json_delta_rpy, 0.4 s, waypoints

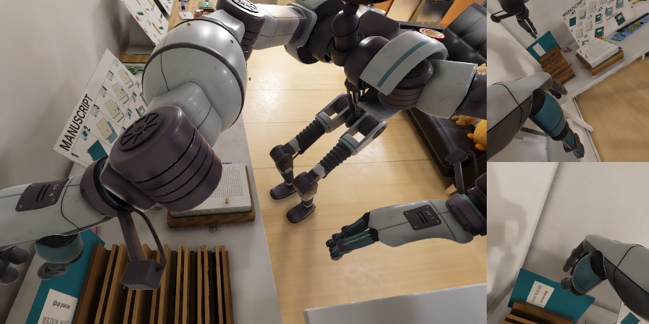R 994 287 281, 42 -4 -90, 82 -41 40, 16, tips 22 40 153, 30 76 155, 5 76 155. L 476 479 156, 0 0 -100, -92 39 0, 119, tips 22 14 152, 30 -130 154, 6 -130 154. Base. Camera 820 481 614, -37 -52 -77, -86 50 8

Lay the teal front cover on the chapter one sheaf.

{"right": {"position": {"x": 0.2, "y": 0.6, "z": -46.8}, "rotation": {"roll": 0.4, "pitch": -0.4, "yaw": 0.1}, "grip": 0.14, "thumb": {"thumb_x": 0.0, "thumb_y": -0.8, "thumb_z": 0.0}, "index": {"index_x": 0.3, "index_y": 0.2, "index_z": 0.3}, "middle": {"middle_x": 0.0, "middle_y": -0.1, "middle_z": 0.0}}, "left": {"position": {"x": -0.5, "y": -0.3, "z": 0.6}, "rotation": {"roll": 0.0, "pitch": -0.1, "yaw": 0.1}}, "base": {"forward": -0.1, "left": 0.1, "turn_left": 0.0}}
